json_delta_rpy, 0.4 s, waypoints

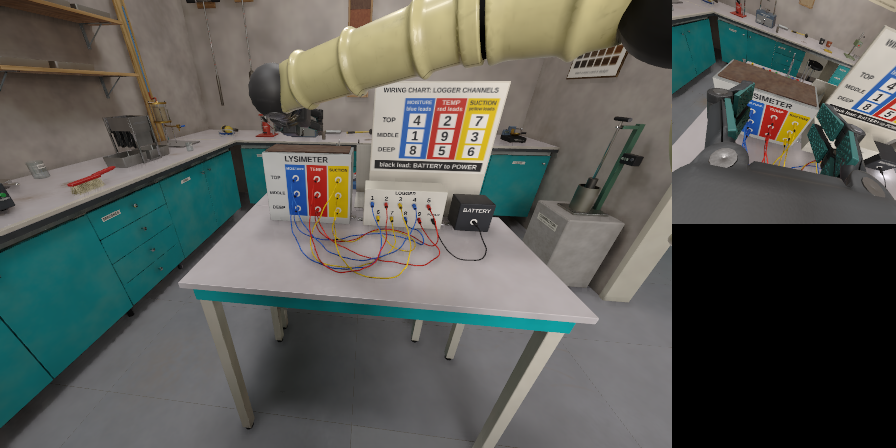R 852 173 1234, 94 1 -35, 1 -100 1, 81. Base. Camera 141 9 1319, 88 9 -47, 10 -99 0

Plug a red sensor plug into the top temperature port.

{"done": true}
